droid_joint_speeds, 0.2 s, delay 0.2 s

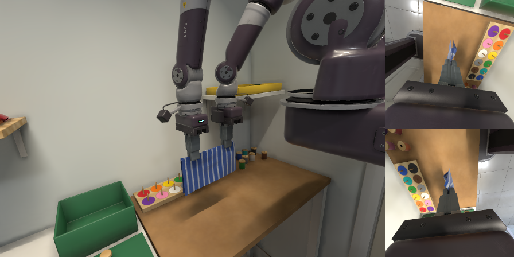R joints -48 42 17 91 -1 30 -42, 352 127 1043, 1 0 -100, -100 -1 -1, 2. L joints 14 14 44 107 0 15 -104, 347 262 1041, -1 0 -100, 100 0 -1, 3. Torso joints 888. Base. Camera -58 519 1246, 81 -52 -25, -55 -83 -7

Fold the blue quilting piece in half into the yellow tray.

[0.07, -0.30, 0.06, 0.28, -0.16, -0.09, 0.07, 0.96, -0.24, -0.28, -0.02, 0.22, -0.01, -0.05, 0.25, 0.95, 0.000, 0.000, 0.000, 0.00]
